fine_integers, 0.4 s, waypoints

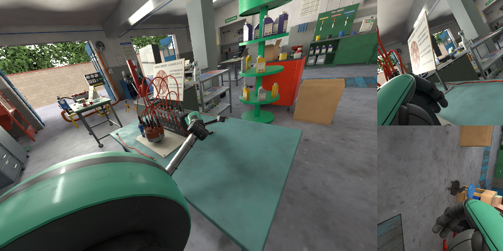R 448 -365 1144, 22 -68 -70, 77 56 -31, 24, tips 15 28 124, 23 66 125, 7 66 125, -10 40 66, -21 39 60. L 467 608 906, 39 51 -77, -22 -75 -62, 24, tips 15 -27 125, 24 -67 125, 6 -66 125, -10 -40 66, -21 -39 60. Base. Head 59 22. Camera 149 79 1238, 38 79 -47, 84 -52 -19
44844,-36460,114405,9909,23002,-7951,2358,1476,2768,12430,2331,6613,12517,662,6639,12547,-990,4020,6591,-2139,3883,5964,46712,60775,90581,-24452,4575,-4095,2412,1534,-2719,12464,2351,-6655,12541,647,-6607,12541,-975,-4039,6638,-2089,-3909,5977,0,0,0,10289,3851

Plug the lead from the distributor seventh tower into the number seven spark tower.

44838,-36455,114445,9912,23002,-7948,2364,1541,2844,12431,2330,6618,12516,661,6643,12544,-993,4035,6595,-2118,3881,5966,50332,59720,86348,-29556,3301,-4119,2413,1549,-2715,12462,2349,-6657,12539,647,-6552,12473,-977,-4040,6635,-2062,-3911,5992,15,13,-2,10282,3851
